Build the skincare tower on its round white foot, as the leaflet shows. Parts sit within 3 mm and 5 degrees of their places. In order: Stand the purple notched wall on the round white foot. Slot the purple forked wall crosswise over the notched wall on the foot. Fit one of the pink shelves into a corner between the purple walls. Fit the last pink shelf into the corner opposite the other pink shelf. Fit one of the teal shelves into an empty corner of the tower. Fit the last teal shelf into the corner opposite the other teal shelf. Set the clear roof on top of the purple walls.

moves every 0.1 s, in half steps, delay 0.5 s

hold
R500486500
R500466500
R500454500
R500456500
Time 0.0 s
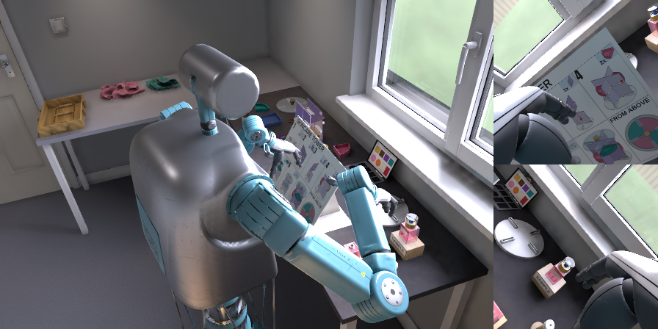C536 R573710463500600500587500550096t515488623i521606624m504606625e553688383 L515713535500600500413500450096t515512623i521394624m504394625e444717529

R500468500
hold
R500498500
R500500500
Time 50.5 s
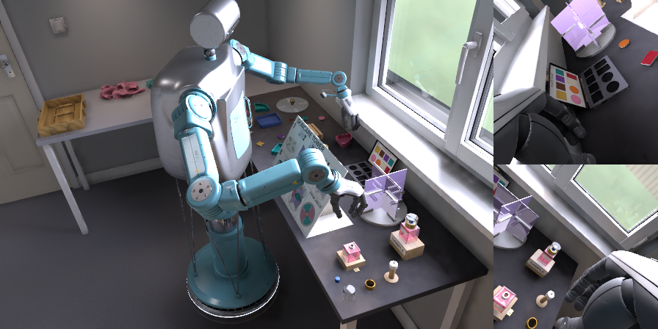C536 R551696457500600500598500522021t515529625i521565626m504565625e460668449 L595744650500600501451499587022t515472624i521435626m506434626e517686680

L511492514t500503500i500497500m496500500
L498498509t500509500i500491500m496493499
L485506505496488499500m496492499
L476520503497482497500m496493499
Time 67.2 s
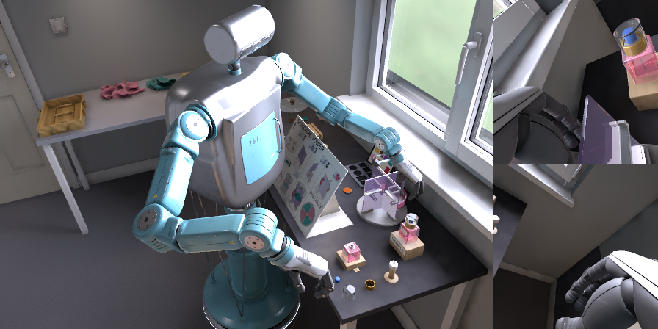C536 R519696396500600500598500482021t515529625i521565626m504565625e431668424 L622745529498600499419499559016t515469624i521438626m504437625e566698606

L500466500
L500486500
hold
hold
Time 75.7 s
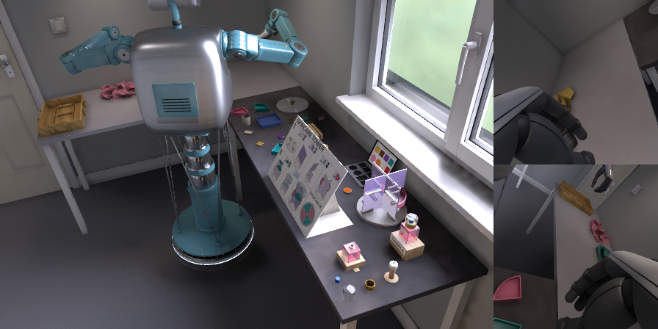C536 R499696765500600500404500526021t515529625i521565626m504565625e538672697 L333696774500600500435500424016t515469624i521438626m504437625e283659694

R447590473500442500500
R447590473500442500500
R445588473500442500500
R445588473500442500500
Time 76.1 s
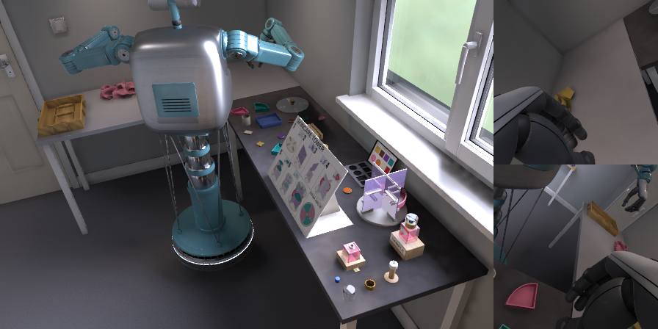C536 R491710761500600500400500496021t515529625i521565626m504565625e534677699 L333696774500600500435500424016t515469624i521438626m504437625e283659694

R447590473500442500500
R447588473500442500500
R449582475500446500500
R454574479502450500500
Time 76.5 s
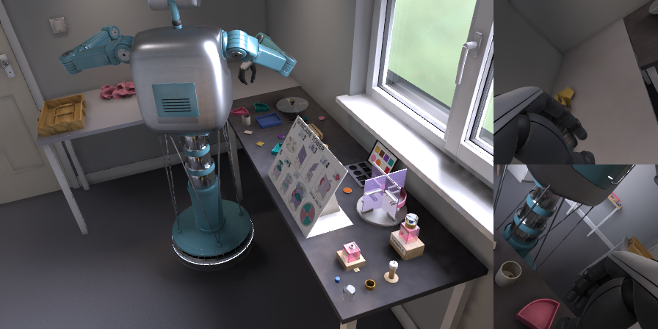C536 R480729755500600500411500455021t515529625i521565626m504565625e526685704 L333696774500600500435500424016t515469624i521438626m504437625e283659694

R466558483502462500500
R477540488500474500500
R487520493500486500500
R496506498
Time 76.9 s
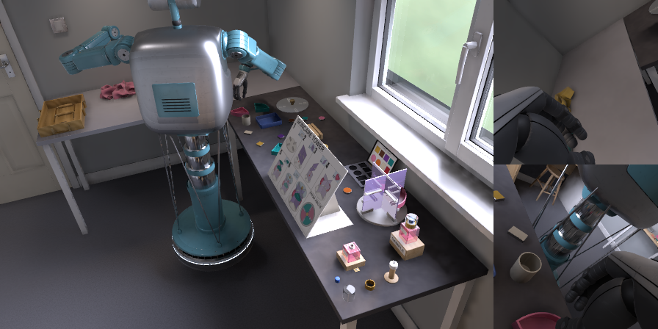C536 R468748749500600499438499422021t515529625i521565626m504565625e514692709 L333696774500600500435500424016t515469624i521438626m504437625e283659694

hold
hold
hold
R500512500t500502500i500498500m500498500
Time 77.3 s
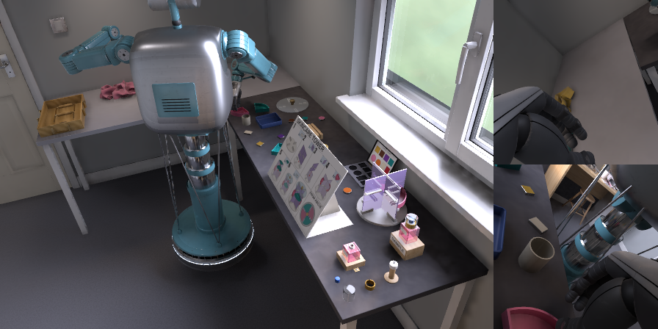C536 R461760746500600499460499409021t515529625i521565626m504565625e504696713 L333696774500600500435500424016t515469624i521438626m504437625e283659694

R500524500
R500530500t500501500
R500530500
R498530498
R500524498
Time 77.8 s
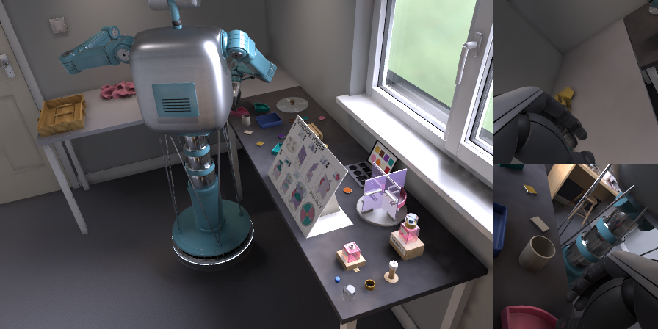C536 R461760746500600500460500408021t515529625i521565626m504565625e503696713 L333696774500600500435500424016t515469624i521438626m504437625e283659694

R500514500
hold
hold
Rt500503500i500496500m500498500
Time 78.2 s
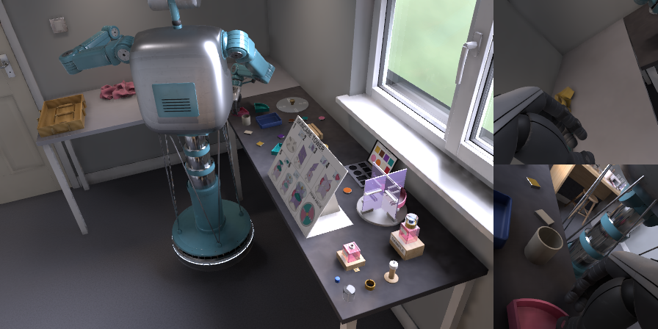C536 R461766746500600500460500408018t515530625i521563626m504563625e501697713 L333696774500600500435500424016t515469624i521438626m504437625e283659694

Rt500505500i500494500m500495500
Rt500505500i500494500
Rt500505500i500494500m500495500
Rt499505500i500494500m500495500
Rt499505500i500494500m500495500
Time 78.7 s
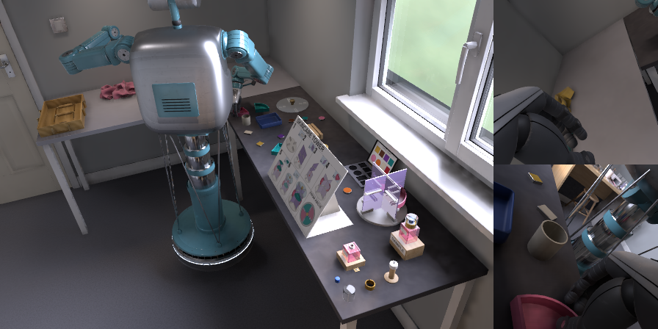C536 R461769746500600500460500408018t515530625i521563626m504563625e499698713 L333696774500600500435500424016t515469624i521438626m504437625e283659694

Rt500505499i500495499m500495500
Rt500502499i500497499m501500500
Rt501506498i499495498m500500499
Rt501511496i499493497m500498498
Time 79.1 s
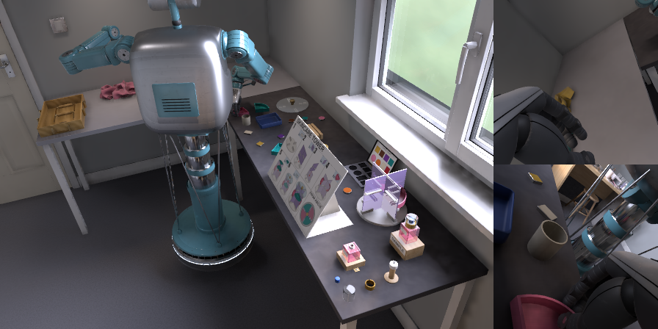C536 R461769746500600500460500408007t516535625i521557626m504558625e499698713 L333696774500600500435500424016t515469624i521438626m504437625e283659694

R500498500t502514495i499491496m500496498
R500486500
R500474500t502512496
R500466500
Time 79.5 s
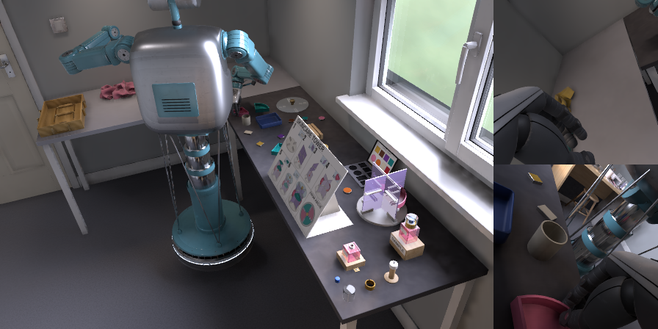C536 R461769746500600500460500408000t515538625i522553626m504554626e499698713 L333696774500600500435500424016t515469624i521438626m504437625e283659694

R502464500
R500456500
R500448500
R500452500e519482506
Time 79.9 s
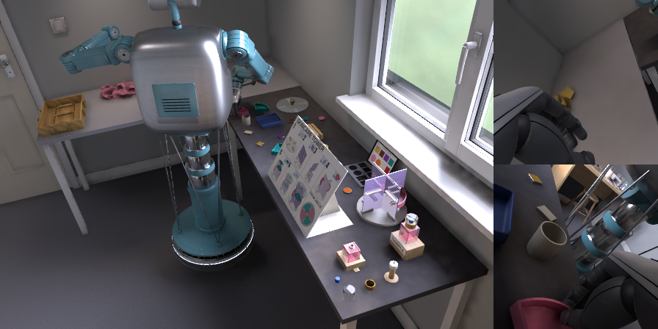C536 R461767746500600500460500408000t515539624i521552625m504554625e501697713 L333696774500600500435500424016t515469624i521438626m504437625e283659694

R500462500e517480510
R500478500e511486507
R500492500
hold
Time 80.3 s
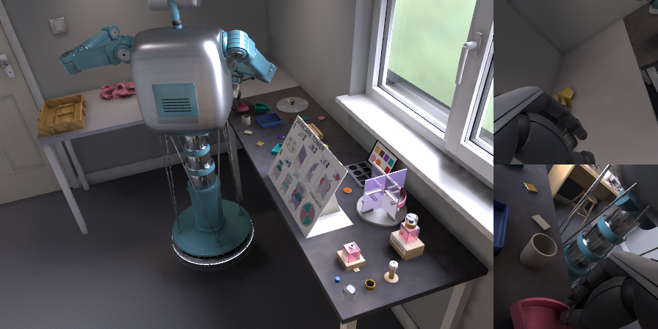C536 R461760746500600500460500408000t515539624i522552625m504554625e503696713 L333696774500600500435500424016t515469624i521438626m504437625e283659694

hold
R507484505500508500500
R515468511500516500500
R526450516500526500500
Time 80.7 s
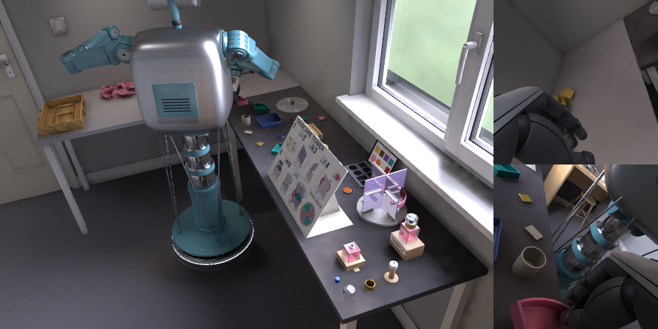C536 R461752746500600500460500408000t515539624i522552625m504554625e507693714 L333696774500600500435500424016t515469624i521438626m504437625e283659694

R532436521500536500500e546470495
R537424524500542500500e554458495
R539416526500544500500e551460491
R539414526500546500500e545464487
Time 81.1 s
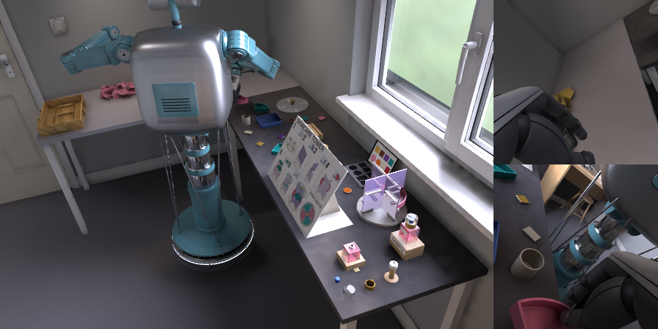C536 R462749746500600500457500410000t515539624i522552625m504554625e508692714 L333696774500600500435500424016t515469624i521438626m504437625e283659694

R539418526498546502500
R537424524500542502500
R532434521500536500500
R524450516500526500500
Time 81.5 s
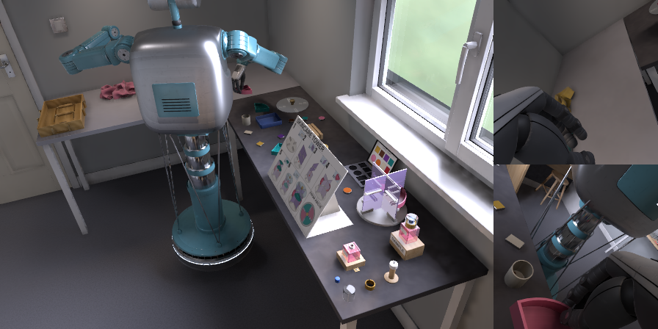C536 R469735751500600500434500425000t515539624i522552625m504554625e517686713 L333696774500600500435500424016t515469624i521438626m504437625e283659694

R515466511500518500500
R509484505500510500500
R504494502
hold
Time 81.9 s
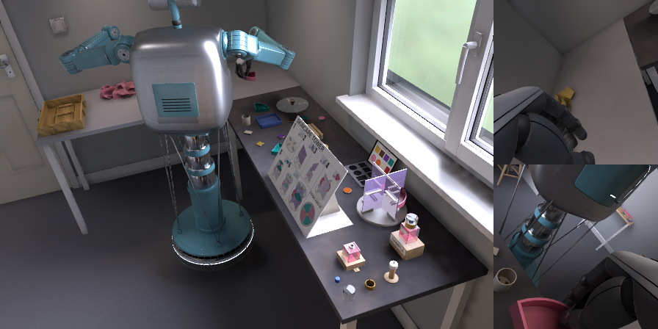C536 R477718756499600500414500450000t515539624i522552625m504554625e525679710 L333696774500600500435500424016t515469624i521438626m504437625e283659694

hold
hold
B497497497
B493492491
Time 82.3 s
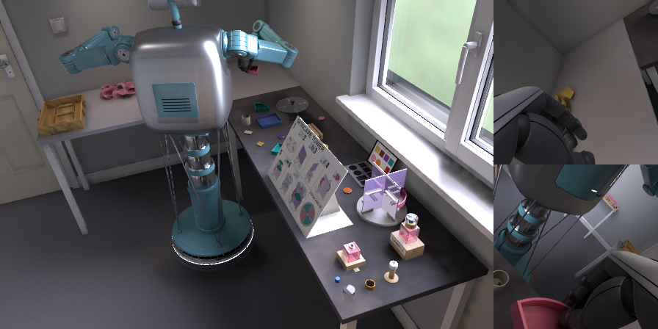C536 R480711758499600500408500460000t515539624i522552625m504554625e529676708 L333696774500600500435500424016t515469624i521438626m504437625e283659694

B488486485
B482480479
B477475473
B473471468
B469466463
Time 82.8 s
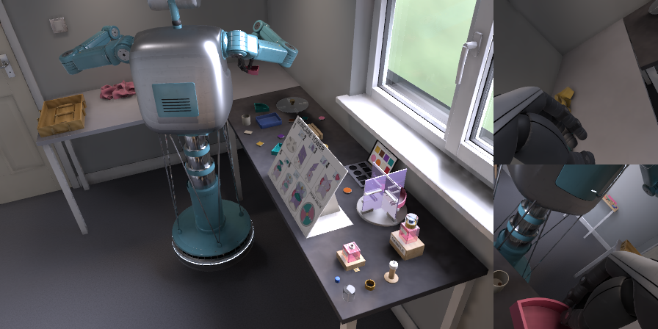C536 R480711758499600500408500460000t515539624i522552625m504554625e529676708 L333696774500600500434500425016t515469624i521438626m504437625e283659694

B465462458
B461459454
B458457451
B456454449
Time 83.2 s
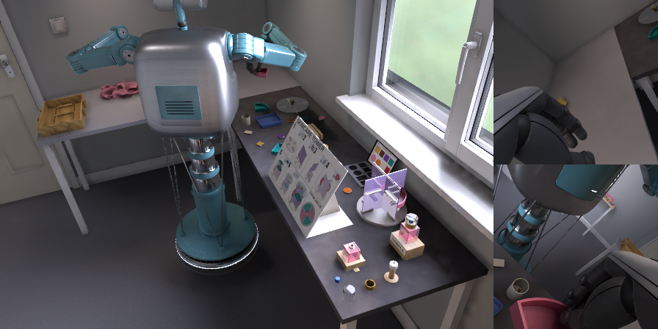C536 R497711742499600500406500467000t515539624i522552625m504554625e543676685 L351696769500600500429500430016t515469624i521438626m504437625e297659694

B454452446
B452450444
B451450444
B451450444
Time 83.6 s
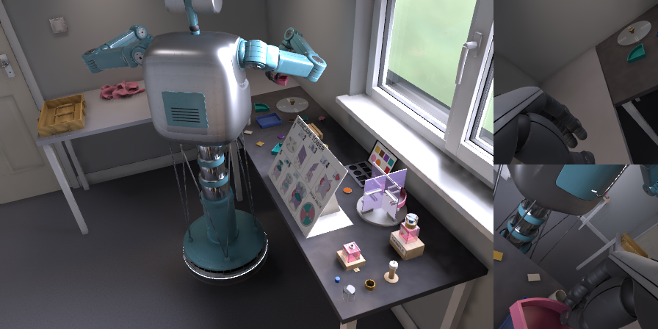C536 R519711717499600500402499478000t515539624i522552625m504554625e557676659 L377696760500600500421500438016t515469624i521438626m504437625e313659692

B452450444
R498500501 B453451445
B455453447
B457455449
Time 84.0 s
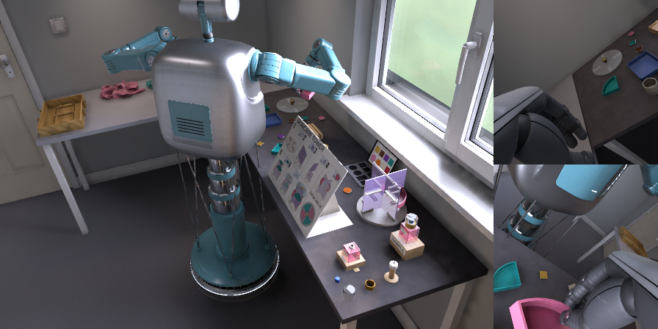C536 R545711676499600501400499495000t515539624i522552625m504554625e573676612 L413696742500600500412500452016t515469624i521438626m504437625e338659685

B460458453
B463461457
B466465461
B471469465
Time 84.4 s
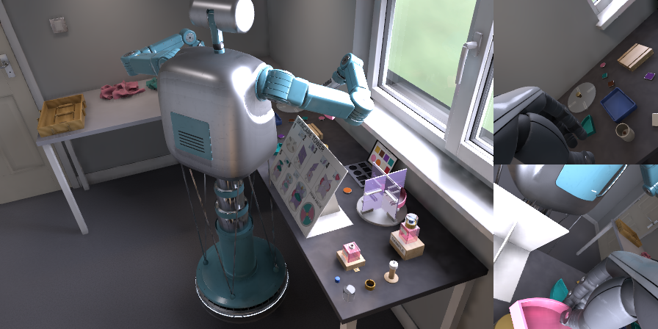C536 R565711628499600501401499512000t515539624i522552625m504554625e581676561 L446696716500600500405500468016t515469624i521438626m504437625e362658673

B476473470
B480478476
B485483482
B490489488
